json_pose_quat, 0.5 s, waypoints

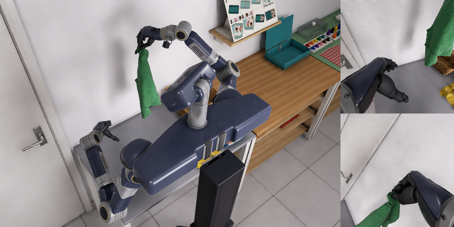R 616 -141 1503, 44 31 -85, 69 48 53, 0, tips 14 39 125, 22 49 125, 2 47 126, -12 47 122, -28 49 109. L 504 127 1162, -1 -62 -78, -100 8 -5, 90, tips 15 6 124, 21 -99 125, 4 -99 125, -13 -100 121, -27 -98 106. Base. Camera -496 506 2389, 55 -41 -73, -60 -80 0
{"right": {"position": [0.616, -0.141, 1.503], "rotation": [0.128, 0.445, 0.851, 0.247], "gripper": 0.000, "thumb": [0.014, 0.039, 0.125], "index": [0.022, 0.049, 0.125], "middle": [0.002, 0.047, 0.126], "ring": [-0.012, 0.047, 0.122], "little": [-0.028, 0.049, 0.109]}, "left": {"position": [0.504, 0.127, 1.162], "rotation": [0.225, 0.635, -0.699, 0.239], "gripper": 0.090, "thumb": [0.015, 0.006, 0.124], "index": [0.021, -0.099, 0.125], "middle": [0.004, -0.099, 0.125], "ring": [-0.013, -0.100, 0.121], "little": [-0.027, -0.098, 0.106]}, "base": [0.000, 0.000, 0.000]}

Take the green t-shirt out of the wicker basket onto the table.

{"right": {"thumb": [0.019, 0.069, 0.111], "index": [0.019, 0.032, 0.117], "middle": [0.005, 0.039, 0.121]}, "left": {"position": [0.574, 0.009, 1.086], "rotation": [0.347, 0.632, -0.580, 0.380], "ring": [-0.013, -0.099, 0.121], "little": [-0.028, -0.100, 0.105]}}
